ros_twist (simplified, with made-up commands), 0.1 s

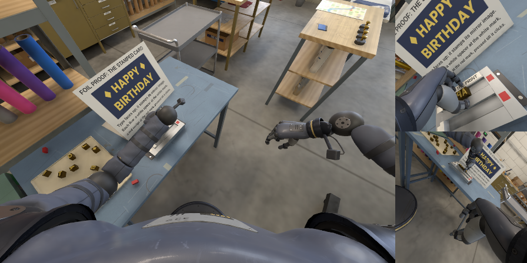R 400 -300 133, 1 5 -100, 34 94 5, 21, tips 15 22 125, 15 72 126, 7 43 74, -10 40 66, -21 39 59. L 527 208 51, 3 4 -100, -57 -82 -5, 24, tips 15 -19 125, 15 -72 125, 6 -44 73, -10 -41 63, -22 -39 56. Base. Camera 118 2 676, 52 2 -85, 3 -100 0

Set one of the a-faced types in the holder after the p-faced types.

right_twist: {linear: {x: 0.000, y: 0.000, z: 0.000}, angular: {x: 0.00, y: 0.00, z: 0.00}}
right_gripper: {position: 0.021}
right_thumb: {thumb_x: 0.000, thumb_y: 0.000, thumb_z: 0.000}
right_index: {index_x: 0.000, index_y: 0.000, index_z: 0.000}
right_middle: {middle_x: 0.000, middle_y: 0.000, middle_z: 0.000}
right_ring: {ring_x: 0.000, ring_y: 0.000, ring_z: 0.000}
right_little: {little_x: 0.000, little_y: 0.000, little_z: 0.000}
left_twist: {linear: {x: 0.002, y: -0.010, z: 0.120}, angular: {x: 0.08, y: 0.04, z: -0.09}}
left_gripper: {position: 0.023}
left_thumb: {thumb_x: 0.002, thumb_y: -0.023, thumb_z: -0.002}
left_index: {index_x: 0.000, index_y: 0.000, index_z: 0.000}
left_middle: {middle_x: 0.000, middle_y: 0.005, middle_z: 0.016}
left_ring: {ring_x: 0.000, ring_y: 0.003, ring_z: 0.010}
left_little: {little_x: -0.002, little_y: 0.009, little_z: 0.011}
cmd_vel: {linear: {x: 0.000, y: 0.000}, angular: {z: 0.00}}
